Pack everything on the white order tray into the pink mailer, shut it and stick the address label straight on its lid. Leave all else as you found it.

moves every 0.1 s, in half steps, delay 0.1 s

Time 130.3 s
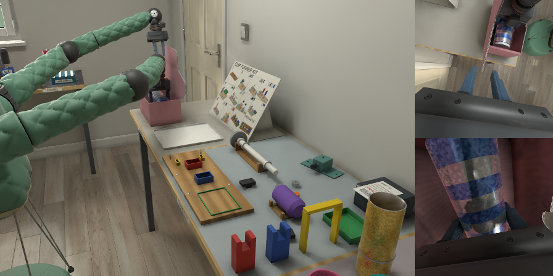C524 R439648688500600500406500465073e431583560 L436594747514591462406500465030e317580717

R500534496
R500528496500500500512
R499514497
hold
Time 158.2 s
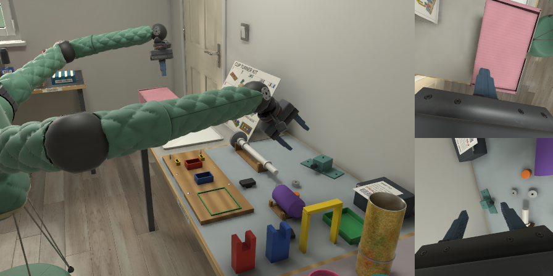C524 R572613499567570525435571475068e437568403 L444612706510596474406500465000e313580718

R566500416501500496500e520528514
R566502416500500496500
R565500418
R565504424501500496500
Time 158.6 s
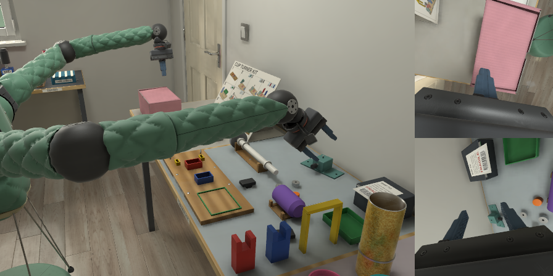C524 R587613481568568526436573476068e439573403 L445612706510596474406500465000e313580718

R556530442
R546556464
R530558488
R515546499
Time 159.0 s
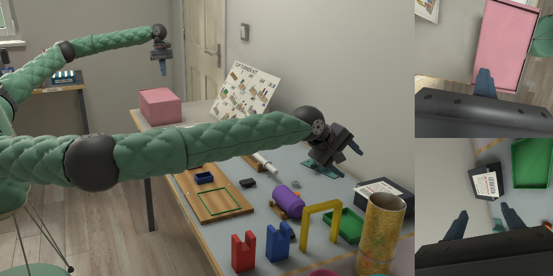C524 R600620469569567527437574476068e444581407 L444612706510596474406500465000e313580718

R504522501
R497502501 L496496500
hold
hold
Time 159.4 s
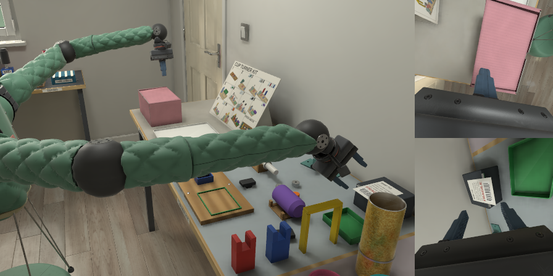C524 R603627468569567526437574476068e445584408 L445612706510596474406500465000e313580718

hold
hold
R497496501 L497498501
R497496503 L497498501
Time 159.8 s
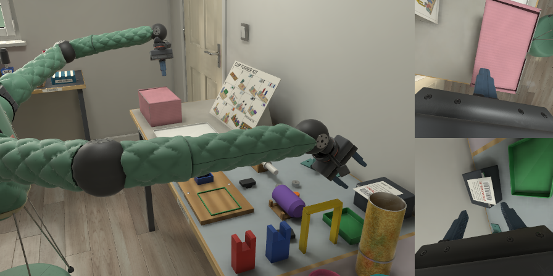C524 R603627469569567526437574476068e445584408 L445612706510596474406500465000e313580718

Re513500522 L497498501
hold
hold
hold
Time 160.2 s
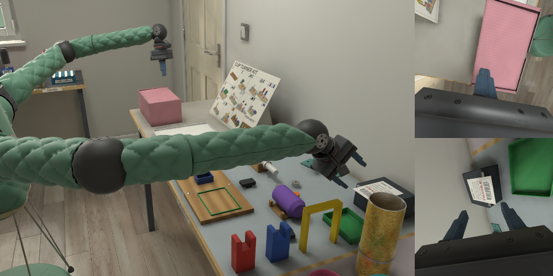C524 R603627469569567526437574476068e445583409 L444612706510596474406500465000e313580718

R519516496
R541534494
R544542497500502500500
R539536498
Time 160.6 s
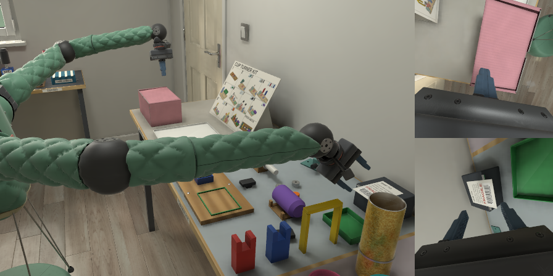C524 R607631469569567526437574476068e448586413 L444612706510596474406500465000e313580718

R530526501
R520518503
R507508503
hold
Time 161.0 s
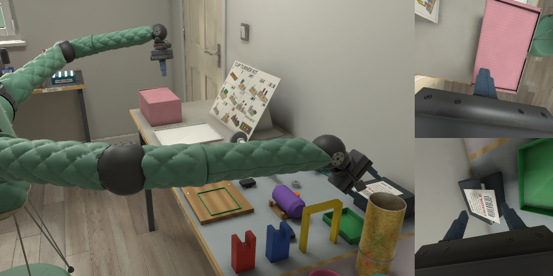C524 R615638469569567526437574477068e453592421 L445612706510596474406500465000e313580718

R497496501
R497496501501500498493
hold
hold
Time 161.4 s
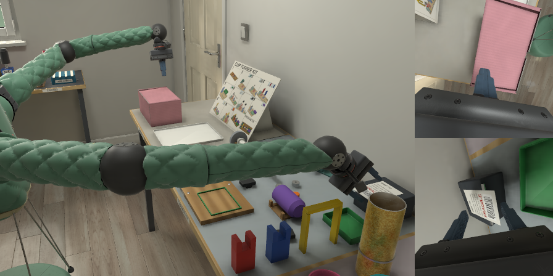C524 R615639469570567526437575477068e454592422 L444612706510596474406500465000e313580718

R496494500500500500493
hold
R496496500500500500493
hold
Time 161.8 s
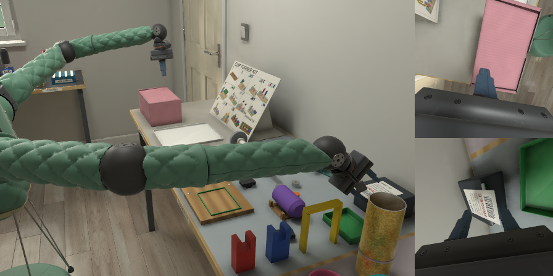C524 R615639469570567526438575477054e453592422 L444612706510596474406500465000e313580718

R498496499500500500493
hold
R499498502500500500493
hold
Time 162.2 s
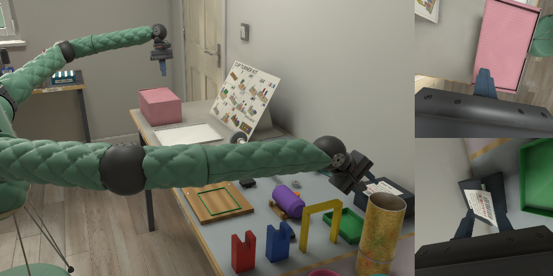C524 R615638469570567526437575477040e454592422 L444612706510596474406500465000e313580718

R496494499498500499493
hold
R496494499500500500493
hold
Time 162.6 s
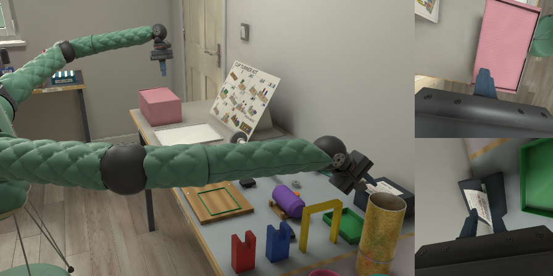C524 R615639469570567526437574476026e454592422 L444612706510596474406500465000e313580718

R496498500500500500493
hold
R496496500501500498496
hold
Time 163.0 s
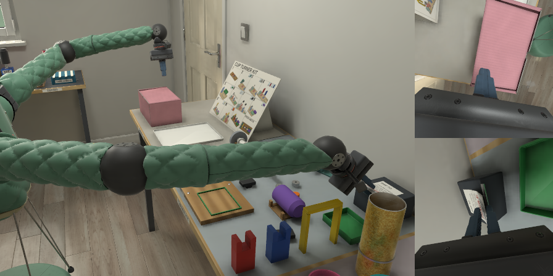C524 R615639469570567526437574476012e454592422 L444612706510596474406500465000e313580718

R496496499500500500497
hold
hold
hold
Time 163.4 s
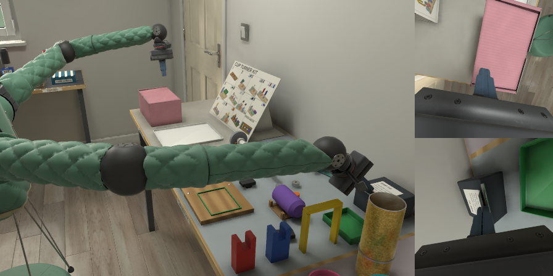C524 R615639469570567526438575477000e454593422 L444612706510596474406500465000e313580718

hold
hold
hold
hold
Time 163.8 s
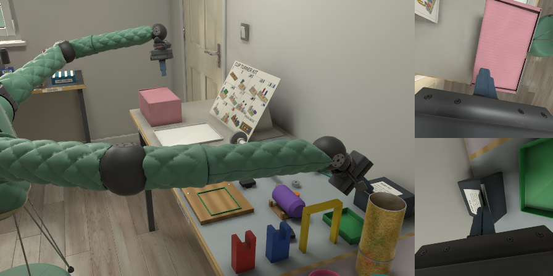C524 R615639469570567526437574477000e454592422 L444612706510596474406500465000e313580718

hold
hold
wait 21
R497492501
R503476503
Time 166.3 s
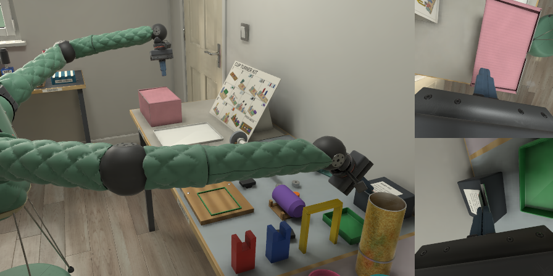C524 R615639469570567526437574477000e454592422 L444612706510596474406500465000e313580718

R509456505
R512448507
R509448504
R503438499
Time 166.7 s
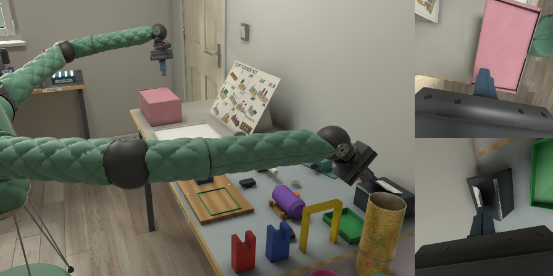C524 R618631470570567526437574477000e455591426 L444612706510596474406500465000e313580718

R492424499 L498496499
R477410498
R464406504e490460498
R447424527501500498500e485454484
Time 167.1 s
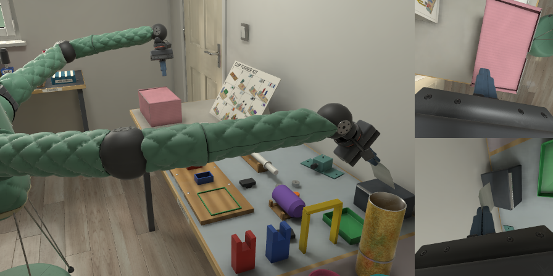C524 R615615470570567526437575477000e454584425 L445612706510596474406500465000e313580718

R433450552
R427476569501500498500
R425490574501500498500
R427496575501500498500
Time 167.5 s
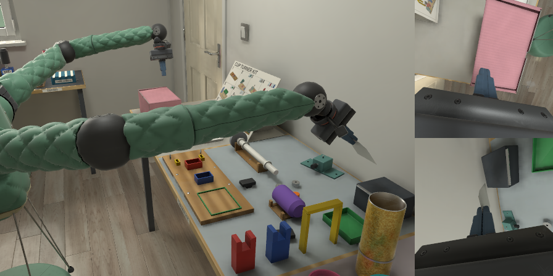C524 R601606482571565526439576477000e447573416 L444612707510596474406500465000e313580718

R427496575
R424496576503498499500e494480500
R423496578503498497500e494478504
R427494575
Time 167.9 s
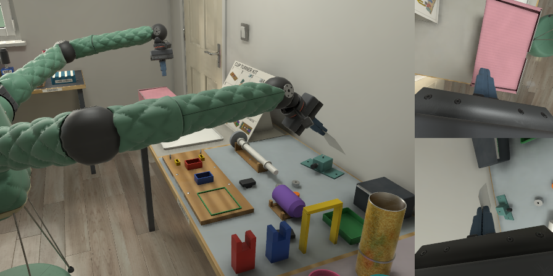C524 R585605499572564527440577478000e442567410 L445612706510596474406500465000e313580718

R427496575501500498500
R423496578
R427496575501498498500e507482522
R423496578501498498500e507480526
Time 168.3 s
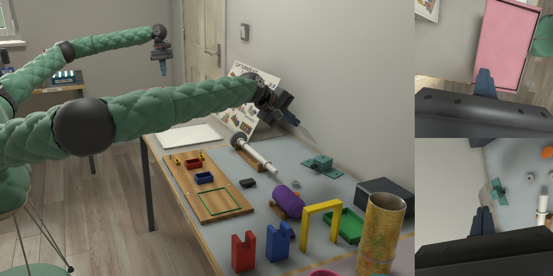C524 R569605515573562527442578478000e439563409 L445612707510596474406500465000e313580718

R424496576501500498500e508482529
R427496575501500498500e511486532
R427496573e513484535
R427496575501498498500e514486537
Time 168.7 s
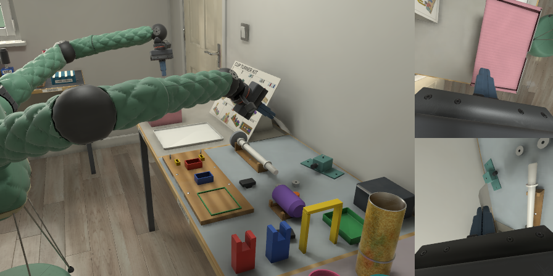C524 R553604532575561528443579478000e439558413 L444612707510596474406500465000e313580718

R426494577501498496500e516486542
R427496573e517486545
R427496575503500499500e518484549
R427498573503500499500e518484554
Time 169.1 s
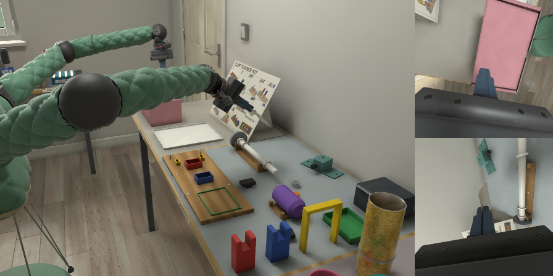C524 R536604549575559528445581479000e440553419 L444612707510596474406500465000e314580718

R427496573501500498500e517484556
R427494573501500498500e518484560
R427496575501500498500e518484565
R426496577501498496500e518484571
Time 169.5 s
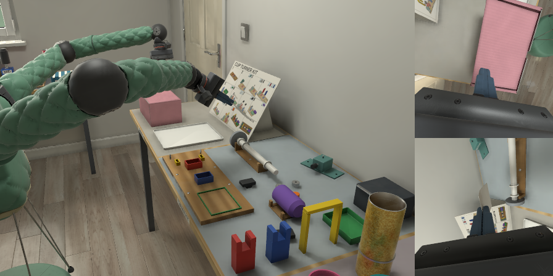C524 R521603566576558529446582479000e442549429 L444612707510596474406500465000e314580718

R426496577e517484575
R429498576501500498500e515486578
R430498578501500498500e515486585
R432496579501500496500e514486587
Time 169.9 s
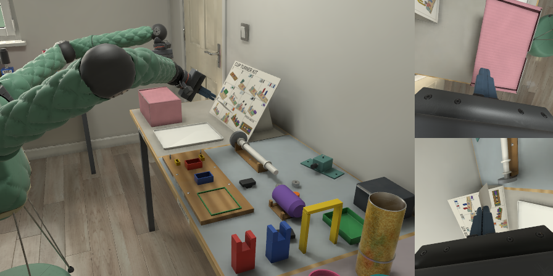C524 R505604583578556529448583480000e444544443 L444612707510596474406500465000e314580718

R432496577e512488588
R431498581503498499500e509490593
R433498581503498497500e506492596
R436496578501500496500e504494598
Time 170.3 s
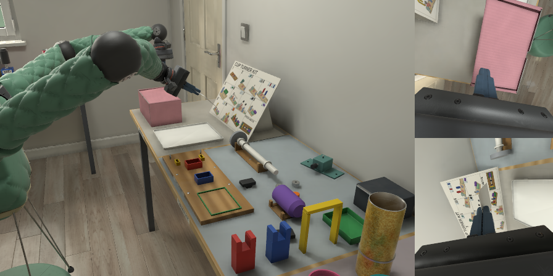C524 R492603599578554530449584480000e445539460 L444612707510596474406500465000e314580718

R435498580e502498601
R436498583501500496500e499498604
R437498581e495500603
R436498583501498496500e490502605
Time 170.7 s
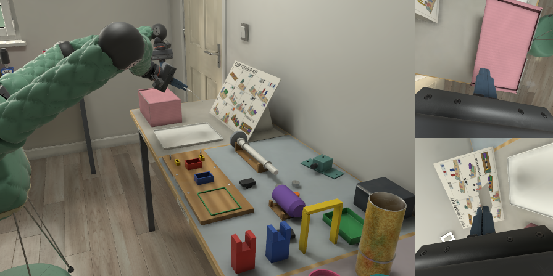C524 R476604620580552531452586481000e444536480 L444612707510596474406500465000e314580718

R436498585501498496500e487506606
R436498585e486508606
R438498584501500496500e481510606
R438498584503500497500e479514605
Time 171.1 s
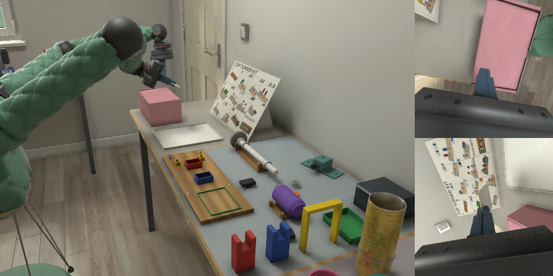C524 R462604639581550531454587481000e440535500 L444612707510596474406500465000e314580718

R436500585503500497500e475516604
R439500582501498496500e472518603
R440502584501498496500e469524604
R445504588e467530603
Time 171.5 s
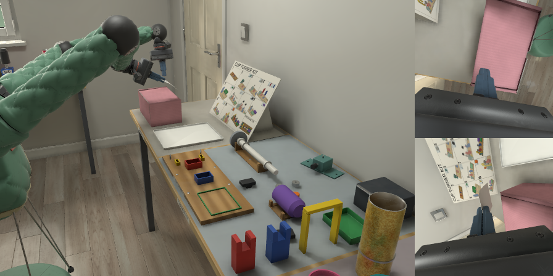C524 R449605658582548532456588482000e434535521 L444612707510596474406500465000e314580718

R451510590e465534604
R458512587501500498500
R462512582
R471512566
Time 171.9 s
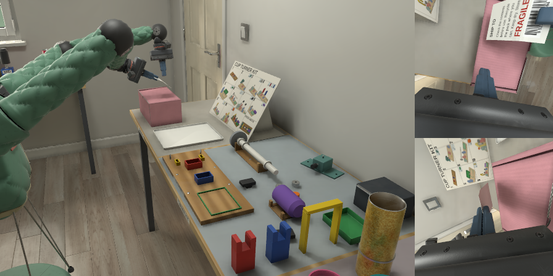C524 R439608678582547532457588482000e425539541 L444612707510596474406500465000e314580718

R480508546
R490500520
hold
R499496497
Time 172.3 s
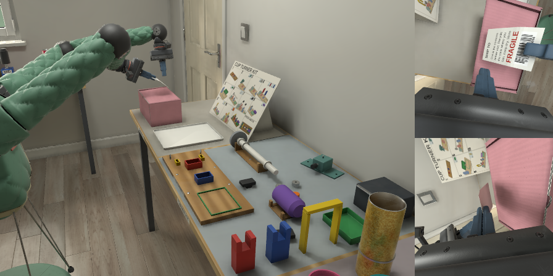C524 R435610687582547532457588482000e420544552 L445612707510596474406500465000e314580718

R499496497
hold
hold
R500496496
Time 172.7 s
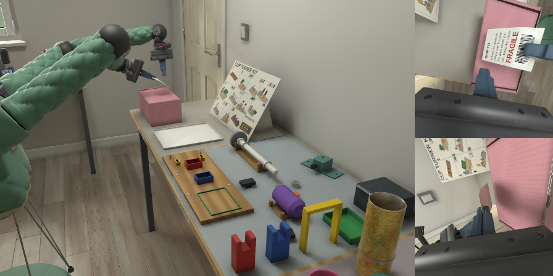C524 R435610687582547533457589483000e420544552 L444612707510596474406500465000e314580718

R498496493
R498496493
hold
hold
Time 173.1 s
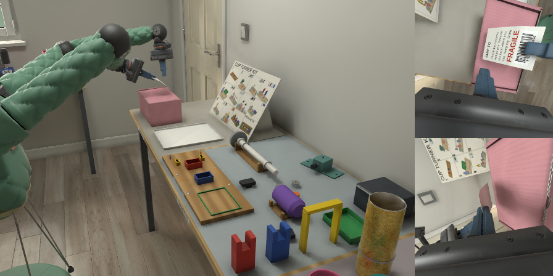C524 R435610686582546533457589483000e421544551 L444612707510596474406500465000e314580718

hold
R500510496 L500500483
R500524494499502502500 L503504469
R500528494 L507510460
R500526496 L506514455
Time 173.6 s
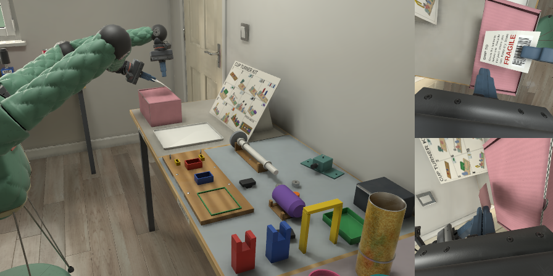C524 R435612686582547532456588483000e421545552 L445613704510596474406500465000e314580718

R493522495 L504518455498498499500e511504498
R488520493 L505522453
R486518492 L507526453
R486520492 L506532457
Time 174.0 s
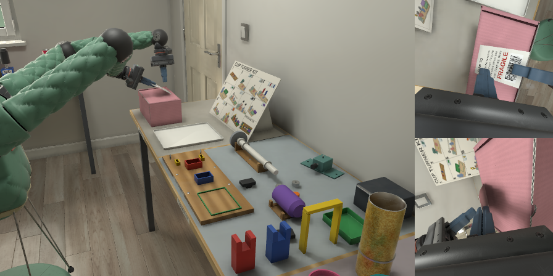C524 R434618685582547532456588483000e422548553 L447618694510596473407500464000e316580717

R487524495 L502532473
R489526496 L500526489
R491520495 L499522497
R493514495 L499524497
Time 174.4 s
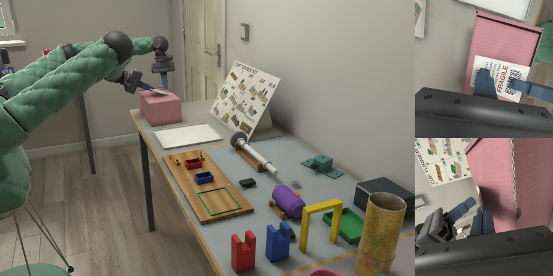C524 R432624685582547532456588483000e422550555 L448625689510596473407500464000e317583718

R497506497 L499526497e511512500
R499500497500500500512 L501528498e509508499
L501516498e509508499
Le511514500
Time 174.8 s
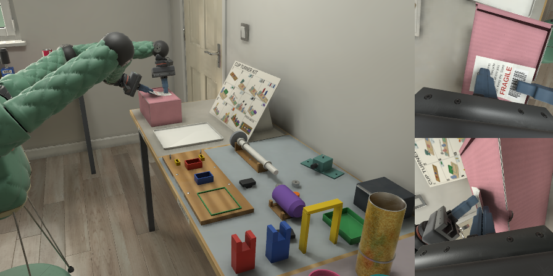C524 R431626684582547532456588483000e422551555 L448630689511596473407500464000e316584718

hold
R499496497
R484488492
R471480487
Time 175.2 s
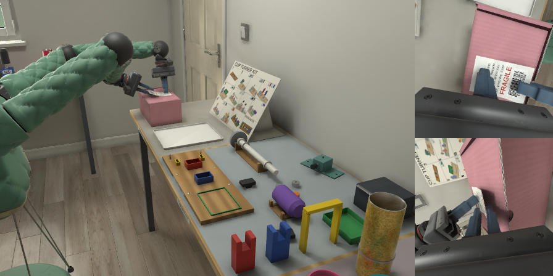C524 R431626684582547532456588482012e422551555 L448630689510596473407500464000e317584718

R469478486
R473482487
R484488492
hold
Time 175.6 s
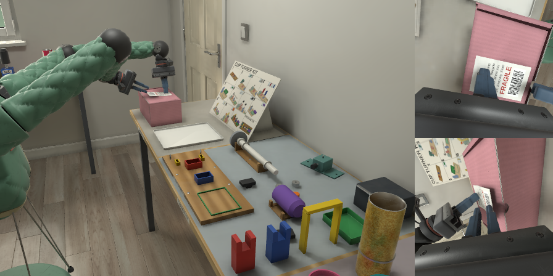C524 R425623682582547532456588482012e421548554 L448630689510596473407500464000e317585718

hold
hold
R478484490 L497498497500498500500
R460472476501500498540e487482499 L488484493
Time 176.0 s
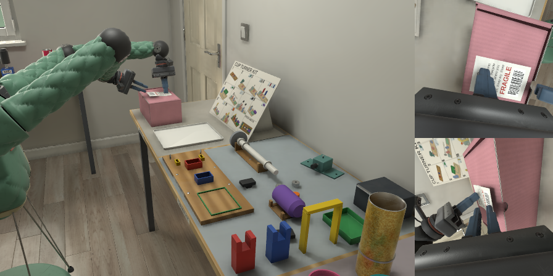C524 R424623681582547532456588482012e421548554 L448630689510596473407500464000e317585718

R470464450501500498540e498470478 L461480483
R489462427502500501540 L442486474
R507462413502502501540 L457506479
R520470413500502500528 L486522491
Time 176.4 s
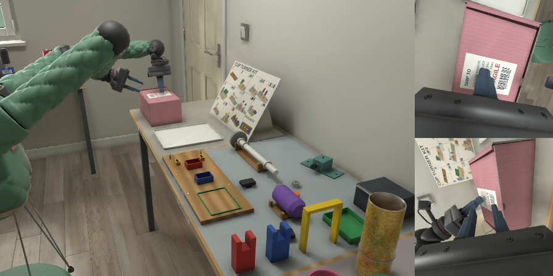C524 R419616672582547532456588483042e421540547 L441629686511596473407500463000e310585719

R527474418 L501520498
R523478429
R515482444 L500508500
R509488460
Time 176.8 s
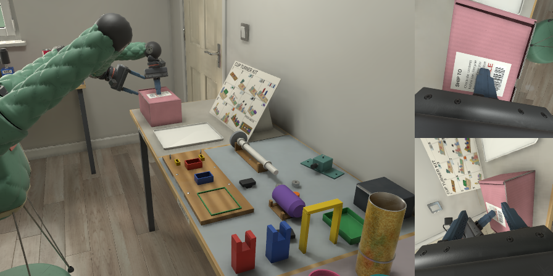C524 R424611655582547532456588483070e427534532 L439631685511596473407500463000e309586720

R503492480
hold
hold
L500506500
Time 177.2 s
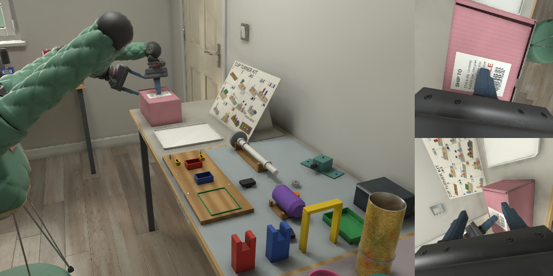C524 R425609650582547532456588483070e429533527 L439631685511596473407500463000e309587720

L496494499e505492498
L489482496e498492499
L463480484e477502504
L442488474503500499500
